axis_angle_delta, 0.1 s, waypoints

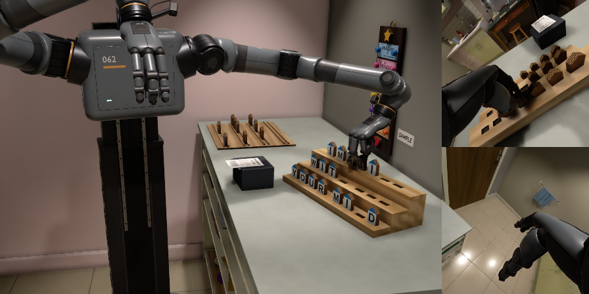R 505 -20 1239, 0 0 -100, 100 0 0, 96, tips 17 -13 122, 29 106 123, 6 107 125, -18 107 121. L 293 644 953, -1 6 -100, -7 100 6, 8, tips 18 -35 124, 25 -60 125, 6 -59 125, -14 -43 56. Base. Camera 1373 -171 1400, -90 30 -30, 32 95 -1

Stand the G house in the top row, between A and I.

right position: 0.1 0.0 0.0; thumb: 0.0 0.0 0.0
left position: 0.0 0.0 0.0; gripper: 1.5; thumb: 0.0 0.4 0.0; index: 0.0 -0.4 0.0; middle: 0.0 -0.4 0.0; ring: 0.0 0.1 0.0
base: 0.0 0.0 0.0
